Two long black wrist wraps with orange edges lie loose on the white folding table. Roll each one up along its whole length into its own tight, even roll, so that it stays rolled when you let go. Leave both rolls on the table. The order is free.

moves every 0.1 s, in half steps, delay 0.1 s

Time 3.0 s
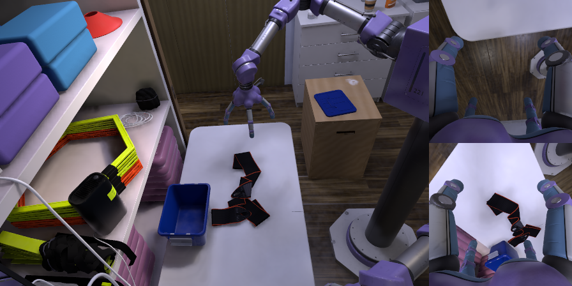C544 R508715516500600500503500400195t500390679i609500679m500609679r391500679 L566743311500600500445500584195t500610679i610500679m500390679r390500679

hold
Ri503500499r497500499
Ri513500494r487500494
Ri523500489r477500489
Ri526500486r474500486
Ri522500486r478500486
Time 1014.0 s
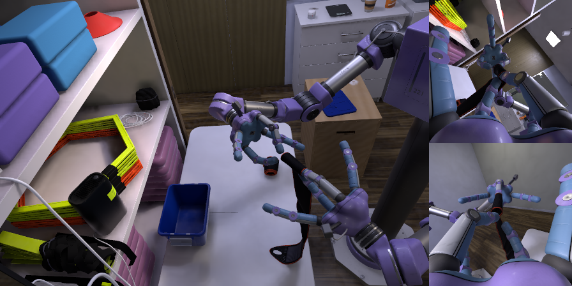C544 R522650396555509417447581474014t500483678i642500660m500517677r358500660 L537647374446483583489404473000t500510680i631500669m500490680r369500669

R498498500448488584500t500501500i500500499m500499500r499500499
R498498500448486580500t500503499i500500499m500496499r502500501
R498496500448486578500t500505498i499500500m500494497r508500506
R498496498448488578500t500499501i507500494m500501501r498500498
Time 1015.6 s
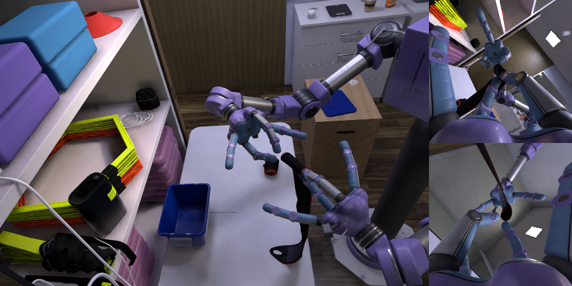C544 R520647395554513417537407509014t500483679i644500659m500516679r354500657 L537647374446483583489404473000t500510680i631500669m500490680r369500669

R498496500448488580500
R498496498448486578500
R498496498448486578500
R498498500452488574500
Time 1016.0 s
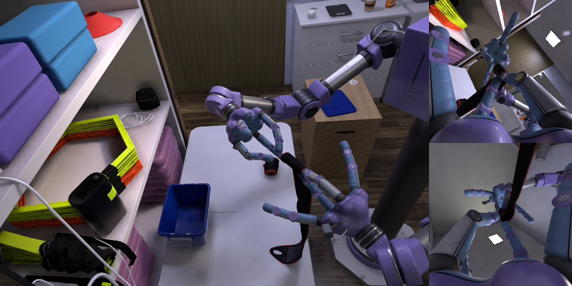C544 R519647395554514417577453543014t500483679i644500659m500516679r354500657 L537647374446483583489404473000t500510680i631500669m500490680r369500669

R498498500459492561500
R498498500471494542500
R500500500486496521500
hold
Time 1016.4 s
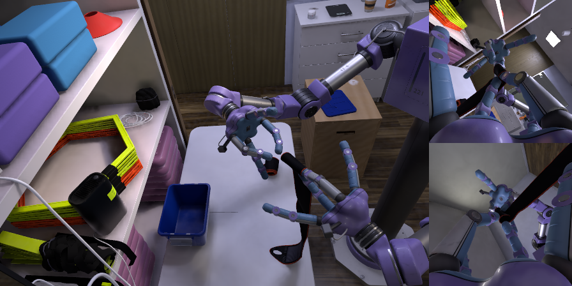C544 R519646395554513417584502555014t500483679i644500659m500516679r354500657 L537647374446483583489404473000t500510680i631500669m500490680r369500669

R500500500
hold
R500500498
R505502490
R512504477
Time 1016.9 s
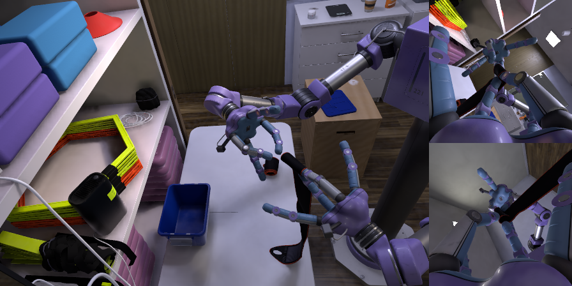C544 R519646395554513417583509556014t500483679i644500659m500516679r354500657 L537647374446483583489404473000t500510680i631500669m500490680r369500669

R518502473
R518500473
R516500475
R516500475
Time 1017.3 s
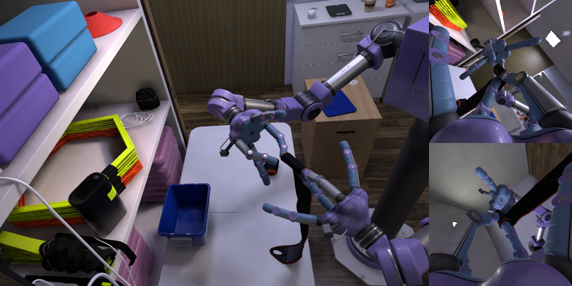C544 R522646390554513417583508556014t500483679i644500659m500516679r354500657 L537647374446483583489404473000t500510680i631500669m500490680r369500669

R511502483511504485500
R504502494523506464500
R500502500538510443500
R500502500548512428500
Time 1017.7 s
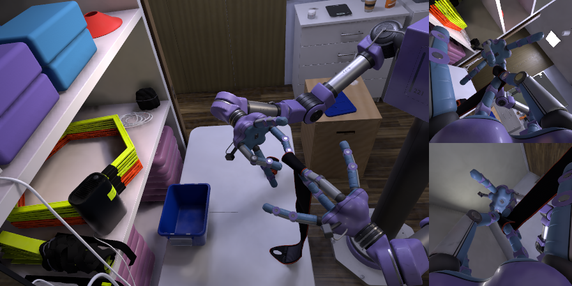C544 R524647386554513417584494554014t500483679i644500659m500516679r354500657 L537647374446483583489404473000t500510680i631500669m500490680r369500669

R500504502552512422500
R502502504552512420500
R504502506552514420500
R507502508552514422500
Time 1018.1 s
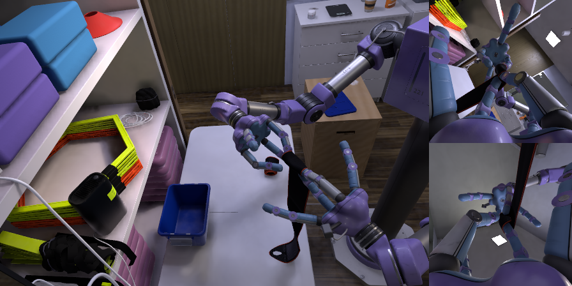C544 R524647387554514417571440537014t500483679i644500659m501516679r354500657 L537647374446483583489404473000t500510680i631500669m500490680r369500669

R509506507552512422500
R508504505547510430500
R506502506538508445500
R504500504523506466500
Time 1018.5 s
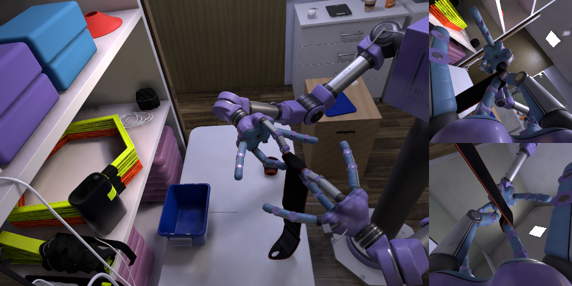C544 R526648388554514417526403501014t500483679i644500659m501516679r354500657 L537647374446483583489404473000t500510680i631500669m500490680r369500669

R502500502509502485500
hold
hold
hold
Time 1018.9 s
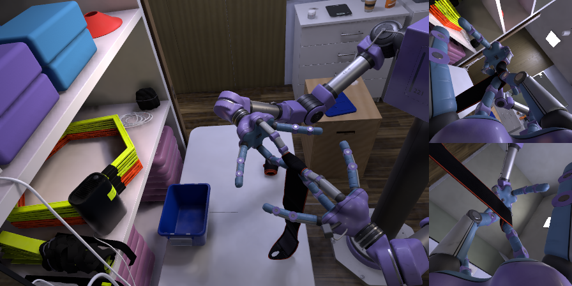C544 R527648389554514417504401486014t500483679i644500659m501516679r354500657 L537647374446483583489404473000t500510680i631500669m500490680r369500669

hold
hold
hold
hold
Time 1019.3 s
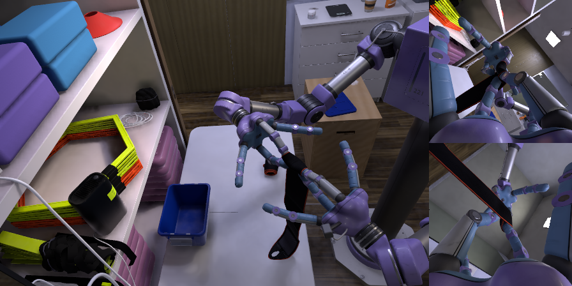C544 R527648389554514417504401486014t500483679i644500659m501516679r354500657 L537647374446483583489404473000t500510680i631500669m500490680r369500669

hold
hold
hold
hold
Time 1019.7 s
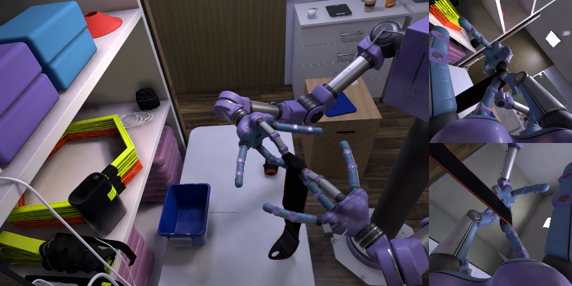C544 R527648389554514417504401487014t500483679i644500659m501516679r354500657 L537647374446483583489404473000t500510680i631500669m500490680r369500669

hold
hold
hold
hold
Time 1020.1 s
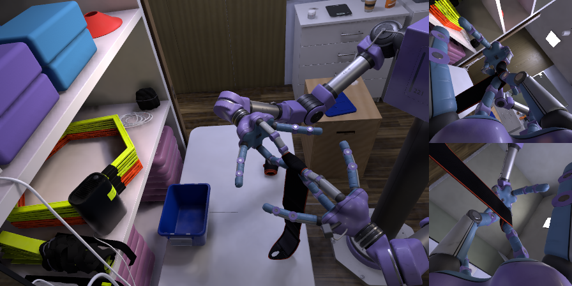C544 R527648389554514417504401487014t500483679i644500659m501516679r354500657 L537647374446483583489404473000t500510680i631500669m500490680r369500669

hold
hold
hold
hold
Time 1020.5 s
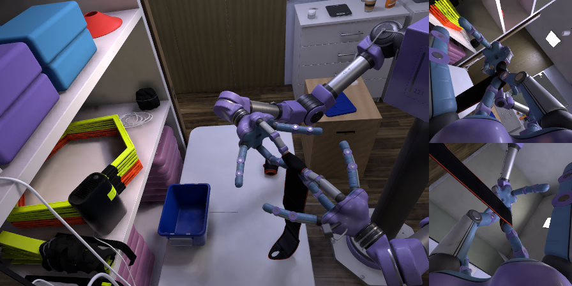C544 R527648389554514417504401487014t500483679i644500659m501516679r354500657 L537647374446483583489404473000t500510680i631500669m500490680r369500669

hold
R500500500498500496500t500505500i502500498m499495500
R498502500496500494500
R498502500491500493500t500505500m500494500
R498498500489500491500t500505500m500494500
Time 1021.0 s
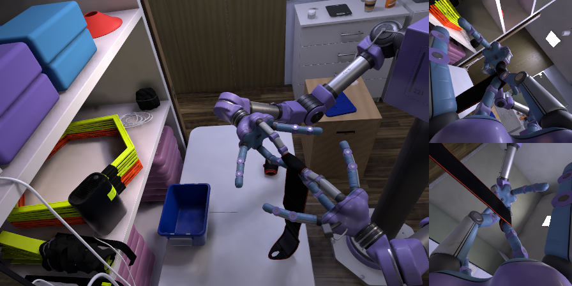C544 R527648389554511417502401488007t500487679i644500660m500513679r354500657 L537647374446483583489404473000t500510680i631500669m500490680r369500669

R498496502489502489500t500505500m500494500
R498498502491502489500t500506500m500493502
R500500502493500492500t500507500m500492500
R500498500494498496500t500509499m500491498
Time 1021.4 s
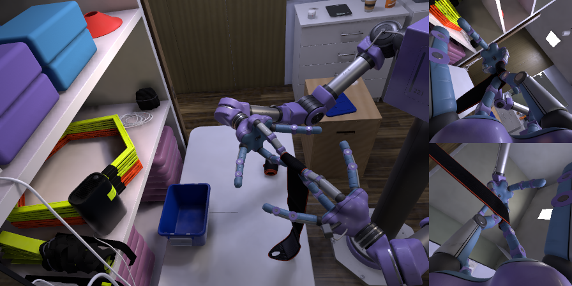C544 R526647389554501416495400495000t500490681i643500660m500510682r354500657 L537647374446483583489404473000t500510680i631500669m500490680r369500669

Rt500508495i502500498m500487494r502500502
R500500500500500498500t500511493i498500501m500481491r506500505
Rt500512492i494500505m500479489r508500506
R500500500i492500506m500480490r508500506
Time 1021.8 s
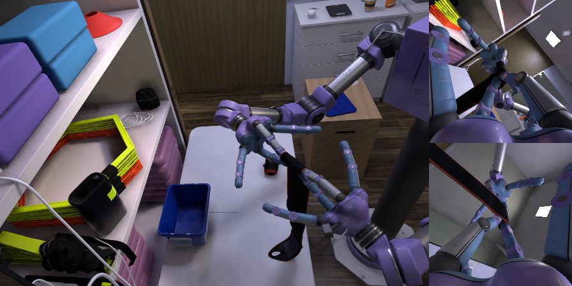C544 R526647389555498416493400498000t500491682i642500661m500509684r356500659 L537647374446483582489404473000t500510680i631500669m500490680r369500669

Ri494500505r508500506
Ri495500503r508500505
Ri498500501r508500505
Ri498500501r508500505
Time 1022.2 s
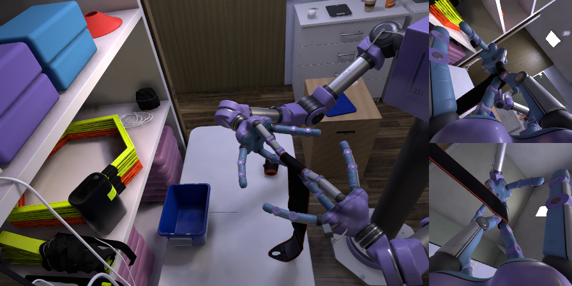C544 R526647389555498416493400498000t500490682i631500670m500509683r366500667 L537647374446483583489404473000t500510680i631500669m500490680r369500669

Ri494500503r508500505
Ri494500504r507500504
Ri494500503r508500504
Ri495500503r507500504
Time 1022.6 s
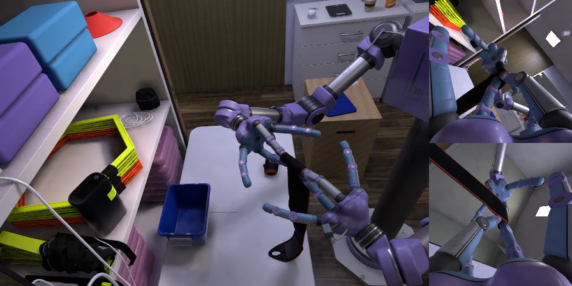C544 R526647389555498416493400498000t500490682i626500673m500509683r375500672 L537647374446483583489404473000t500510680i631500669m500490680r369500669

Ri498500501r506500503
Ri497500501r505500503
hold
hold
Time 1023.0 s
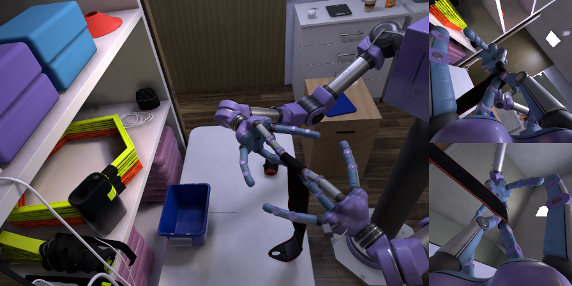C544 R526647389555498416493400498000t500490682i621500675m500509683r383500676 L537647374446483583489404473000t500510680i631500669m500490680r369500669

Ri496500501
Ri496500502
hold
hold
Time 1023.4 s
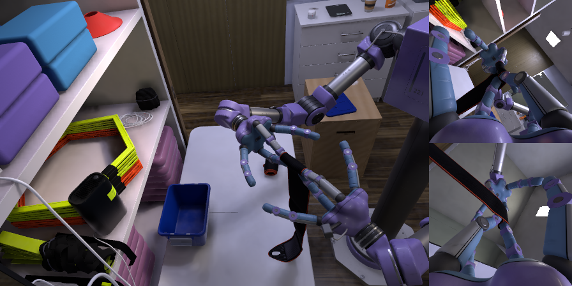C544 R526647389555498416493400498000t500490682i617500676m500509683r385500677 L537647374446483583489404473000t500510680i631500669m500490680r369500669

R500498502513500491500
R502496502530500478500
R502494504545504464500
R504492504557506457500
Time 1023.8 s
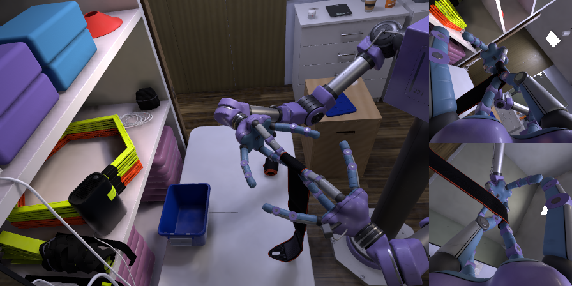C544 R526647389555501416488401491000t500490682i616500677m500509683r385500677 L537647374446483583489404473000t500510680i631500669m500490680r369500669

R504492504561508455500 Lt500494497m500508496
R504490502561512457500 Lt500499498i504500497m500503497r495500497
R504490502561516457500 Lt500507498i511500492m500494498r489500492
R504488502559518457500 Lt500514501i513500490m500489499r486500489
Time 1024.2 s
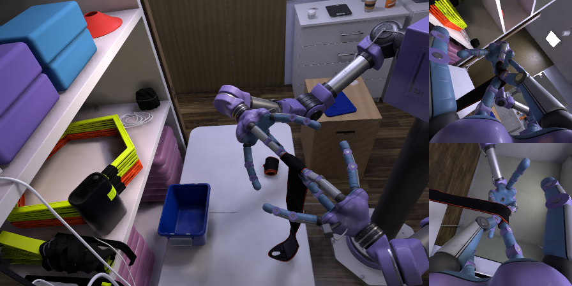C544 R527646390553521418454425452000t500491682i615500677m500509683r385500677 L537647374446483583489404473000t500510680i631500669m500490680r368500669

R504490500557520455500 Lt500512500i511500492m500487500
R502490498557524455500 L500502500t500506500i506500495m500491501
R502492498552528450500
R504494498546530444500 L502504502m500499500
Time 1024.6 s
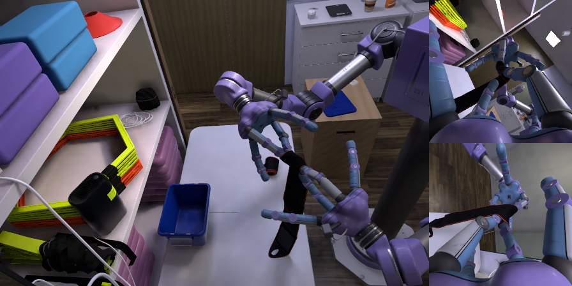C544 R528644390550538422428469438000t500491682i615500677m500509683r385500677 L537647374446483583489404473023t500522679i645500658m500479679r355500658

R502496500536528447500 L500506502
R500494498527522456500 L500508502
R500496498523520462500 L500506502494500504500
R500498498523518466500 L500506500487498511500
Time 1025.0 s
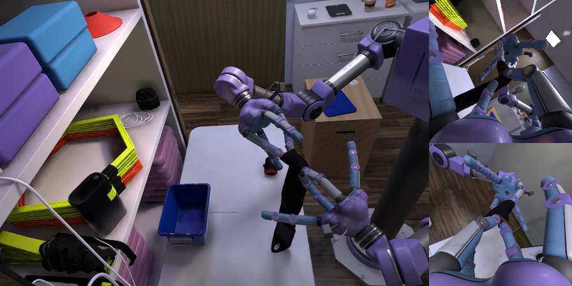C544 R528643390550540423414515452000t500491682i615500677m500509683r385500677 L537649374446483582489404473024t500522679i646500658m500478679r355500658

R500498498523518466500 L498504496470496522500
R500496498521518466500 L493502491449494538500
R500498500519518462500 L489496487432496554500
R498498500515518459500 L489490487421500562500
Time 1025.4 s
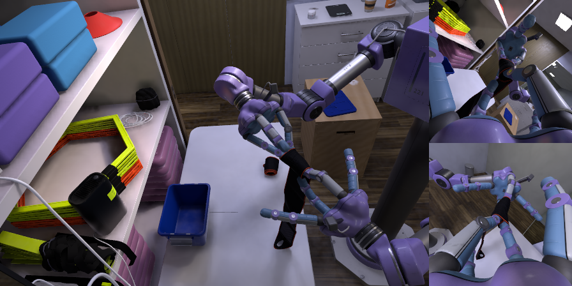C544 R528643389550541423416544468000t500491682i615500677m500508683r385500677 L536650373446492584506400494024t500522679i646500658m500478679r355500658

R496502500510516455500 L489486487417504569500
R496502500508516453500 L487484489420508575500
R496502500508514451500 L487482493428512578500
R498500500508512451500 L490482497434516579500
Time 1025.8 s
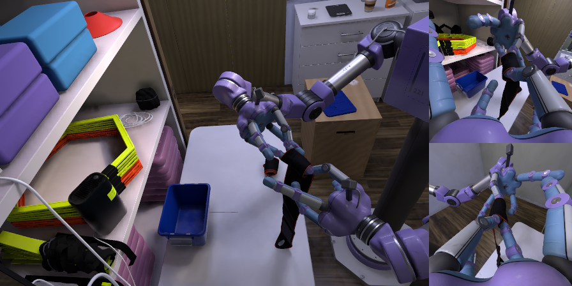C544 R528642389552531421432571483000t500491682i615500677m500509683r385500677 L534648371446514583553429546024t500522679i646500658m500478679r355500658

R498502498508512453500 L494482498438518581500
R496502498509510455500 L496480500442518583500
R496504500509508455500 L498482502444518583500
R496502500511506457500 L500482506446520580500
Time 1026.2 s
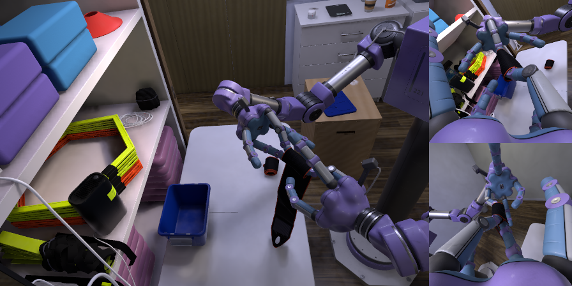C544 R527642389554518418460591494000t500491682i615500677m500509683r385500677 L532644370446519582583497555024t500522679i646500658m500478679r355500658

R498502500511504461500 L503482508446520580500
R498502500508504473500 L507484508448518582500
R498502500505502484500 L509488507448518584500
R500498500503502490500 L513490509448518584500
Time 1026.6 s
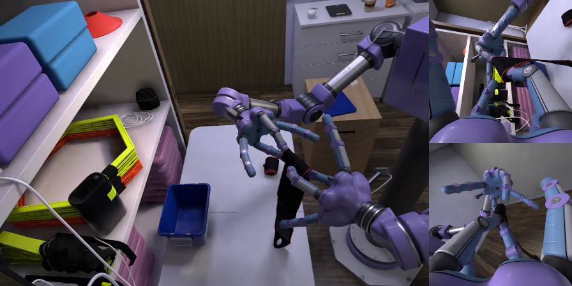C544 R526642389555509417485599501000t500491682i615500677m500509683r385500677 L533641371446519582574557536024t500522679i646500658m500478679r355500658

R500500498503500490500 L513492509450518584500
L515496511450516582500
R500500500500500498500 L515500511448516582500
L517502511446516584500
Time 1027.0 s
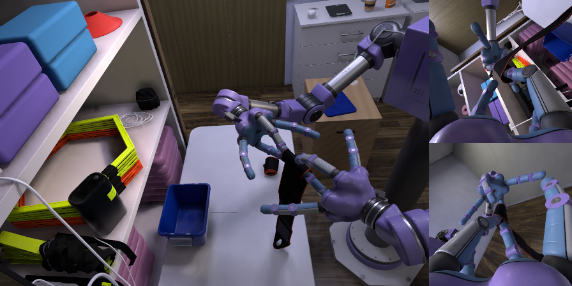C544 R526642389555507417493600504000t500491682i615500677m500509683r385500677 L536639373446516582519598494024t500522679i646500658m500478679r355500658

R500500500 L515504509442518585500
L515508509438518583500
L513510509434520583500
L511512507440518575500
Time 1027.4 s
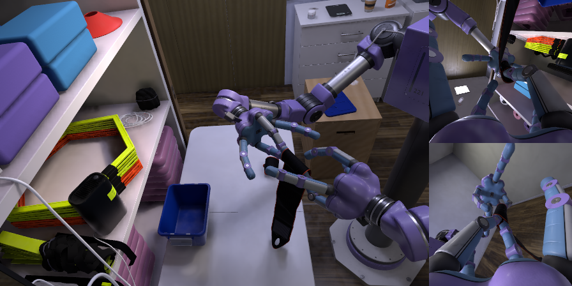C544 R526642389555507416493600504000t500491682i615500677m500509683r385500677 L539640375446517583457579456024t500522679i646500658m500478679r355500658

L508512503453516562500
L506510502469512543500
L502504500
L500500500498500504500
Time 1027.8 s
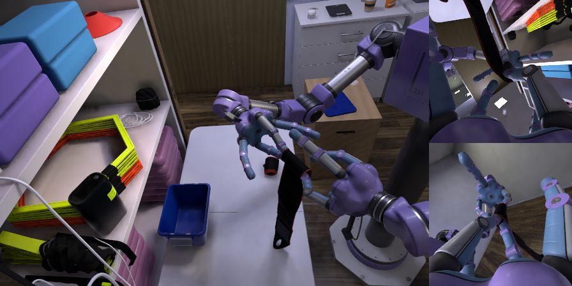C544 R526642389555507416493600504000t500491682i615500677m500509683r385500677 L541643376447521582425532443024t500522679i646500658m500478679r355500658

hold
hold
hold
hold
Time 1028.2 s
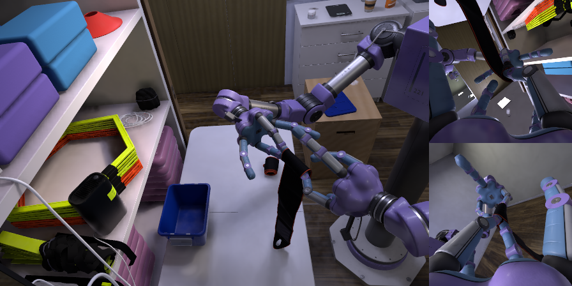C544 R526642389555507416493600504000t500491682i615500677m500509683r385500677 L541642376446521582424530442024t500522679i646500658m500478679r355500658

hold
hold
hold
hold
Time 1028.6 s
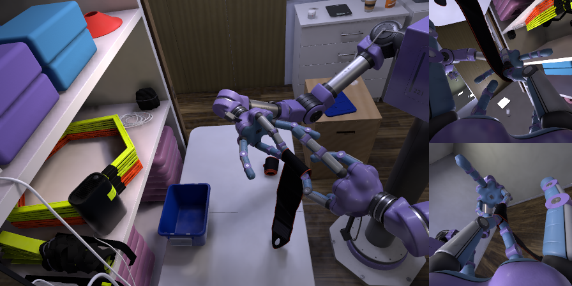C544 R526642389555507416493600504000t500491682i615500677m500509683r385500677 L541643376446521582424530442024t500522679i646500658m500478679r355500658

hold
hold
hold
hold
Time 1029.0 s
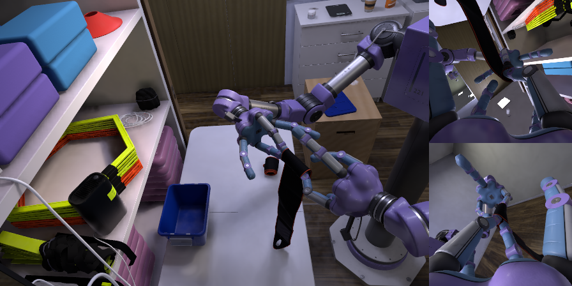C544 R526642389555507416493600504000t500491682i615500677m500509683r385500677 L541643376446521582424530442024t500522679i646500658m500478679r355500658

hold
hold
hold
hold
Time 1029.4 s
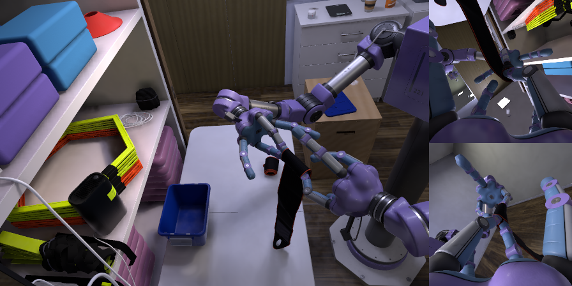C544 R526642389555507416493600504000t500491682i615500677m500509683r385500677 L541643376446521582424530442024t500522679i646500658m500478679r355500658

hold
hold
hold
hold
L502508500482508527500
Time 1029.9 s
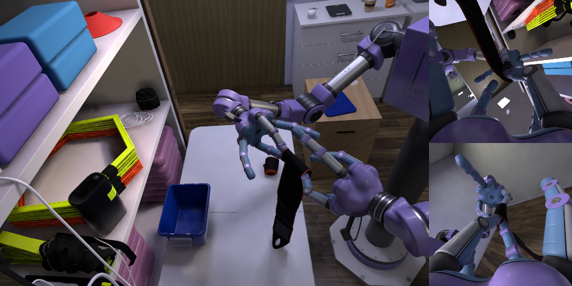C544 R526642389555507416493600504000t500491682i615500677m500509683r385500677 L541643376446521582424530442024t500522679i646500658m500478679r355500658

L504514500464514553500
L504516498457516566500
L502514498459516563500t500495500m500505500
L500512500469512545500
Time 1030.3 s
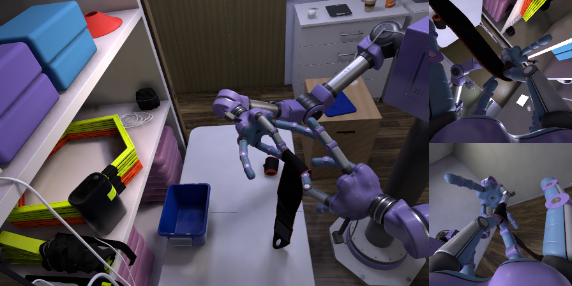C544 R526642389555507416493600504000t500491682i615500677m500509683r385500677 L541645376446521582416493446024t500522679i646500658m500478679r355500658

L500508500484506523500t500495500m500505500
L498502498493502509500t500495500m500505500
L496498494498500502500t500495500m500505500
L493496492t500495500m500505500
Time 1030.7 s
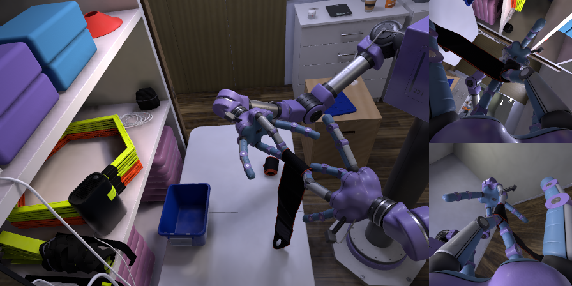C544 R526642389555507416493600504000t500491682i615500677m500509683r385500677 L542646376446521582417467454014t500517679i646500658m500483679r355500658

L496496494t500494500m500506500
L496496494t500494500m500506500
L496496494t500494499m500506499
L496498496t500493500m500508501
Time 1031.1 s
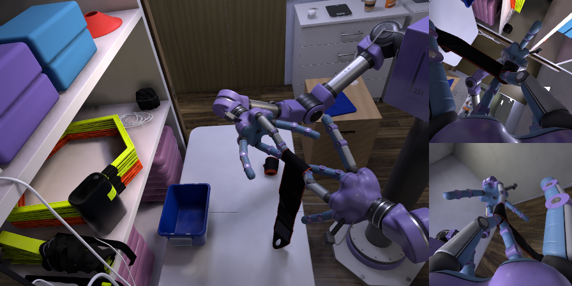C544 R526642389555507416493600504000t500491682i615500677m500509683r385500677 L540646375446521582417467454002t500510680i646500658m500488680r355500658

L498498498t500491499m500509500
Lt500492496i499500501m500511494r501500501
Lt500488493i493500506m500519491r505500505
Lt500486493m500521490r508500506
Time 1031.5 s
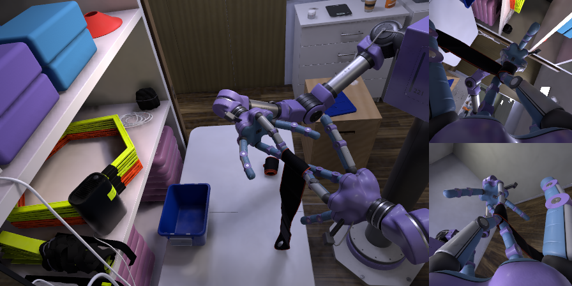C544 R526642389555507416493600504000t500491682i615500677m500509683r385500677 L540645374446521582417467454000t500509683i646500658m500489684r355500658

Li492500506r508500506
Li492500506r508500506
Li492500506r508500505
Li492500505r508500505
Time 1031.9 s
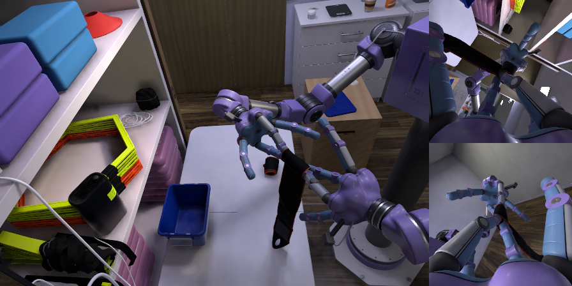C544 R526642389555507416493600504000t500491682i615500677m500509683r385500677 L540645374446521582417467454000t500509683i637500665m500490684r363500665

Li492500505r508500505
Li492500505r508500505
Li492500505r508500505
Li491500505r509500505
